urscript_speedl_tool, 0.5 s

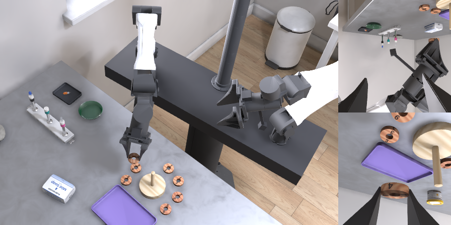R -41 1170 738, -18 75 -64, 98 5 -21, 37. L 234 1084 856, -94 34 8, -5 9 -99, 75. Camera 1303, 5 78 62, 100 -6 0

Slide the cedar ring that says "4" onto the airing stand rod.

speedl(in_tool([-0.035, 0.112, 0.016, -0.08, -0.01, -0.07]), a=5) # right
rq_move(165) # right
speedl(in_tool([0.000, 0.000, 0.000, 0.00, 0.00, 0.00]), a=5) # left
rq_move(0) # left
